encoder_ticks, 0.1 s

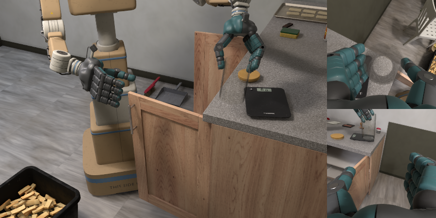R joints 31 3 66 72 -59 8, 680 36 527, 42 86 -29, 91 -40 14, 139, tips 0 -85 180, 43 80 184, 14 80 184, -14 80 184, -43 80 184. L joints 42 43 61 -127 71 -107, 753 471 600, 60 -18 -78, -18 -98 9, 91, tips 0 64 180, 43 -52 184, 14 -52 184, -14 -52 184, -43 -52 184. Torso joints 672. Camera 1915 -7 1243, -82 13 -56, 18 98 -4
2401,2077,2800,2866,1374,2140,139,0,-85,180,43,80,184,14,80,184,-14,80,184,-43,80,184,2522,2538,2738,605,2858,832,91,0,64,180,43,-52,184,14,-52,184,-14,-52,184,-43,-52,184,672

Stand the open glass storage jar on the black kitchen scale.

2401,2078,2799,2867,1374,2139,140,0,-85,180,43,81,184,14,81,184,-14,81,184,-43,81,184,2530,2561,2708,549,2835,894,76,0,37,179,43,-39,183,14,-40,183,-14,-40,183,-43,-40,183,672
